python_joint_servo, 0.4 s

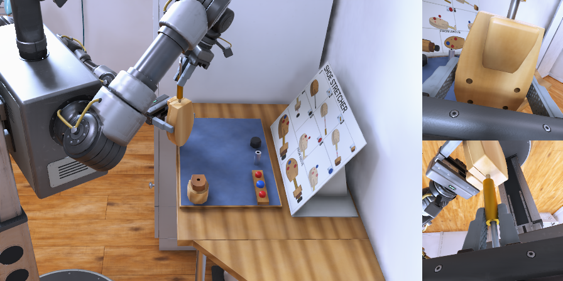R joints 132 -4 -137 87 -19 72 -146, 451 1 268, -48 10 -87, -20 -98 0, 16. L joints 48 41 -84 117 5 2 -128, 453 -6 123, 26 -96 0, -96 -26 1, 88. Torso joints 705. Base. Camera -272 -1082 1057, 49 62 -61, 81 -58 6
right.servo_j([2.302, -0.076, -2.392, 1.510, -0.330, 1.249, -2.550])
right.gripper.move(0.016)
left.servo_j([0.831, 0.719, -1.472, 2.046, 0.093, 0.037, -2.227])
left.gripper.move(0.088)
torso.move(0.705)
base.move(0.000, 0.000, 0.000)

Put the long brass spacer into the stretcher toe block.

right.servo_j([2.274, -0.084, -2.403, 1.520, -0.325, 1.210, -2.554])
right.gripper.move(0.000)
left.servo_j([0.830, 0.720, -1.472, 2.047, 0.094, 0.038, -2.228])
left.gripper.move(0.078)
